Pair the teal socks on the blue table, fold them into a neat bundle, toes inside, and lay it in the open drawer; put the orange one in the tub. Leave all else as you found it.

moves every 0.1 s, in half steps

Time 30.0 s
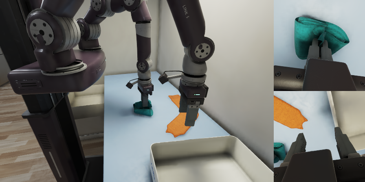C526 R543575346500600500497500400064e505457350 L511601413500600500530500405007e499476417

L506508475499502499506
L507502470
L510502459
L512498455
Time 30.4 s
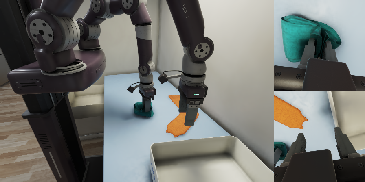C526 R542575346500600500497500400064e505457350 L513604404500600500529500404022e498478412

L513490456500500500500
L509474466
L503462480500502500510
L500462497499520499500
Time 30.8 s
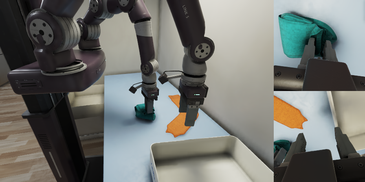C526 R542575346500600500497500400064e505457350 L516599397500600500529500404024e495475409

L497470511499540499521
L494478520500560500500
L493482524501574501514
L493484524500578500500
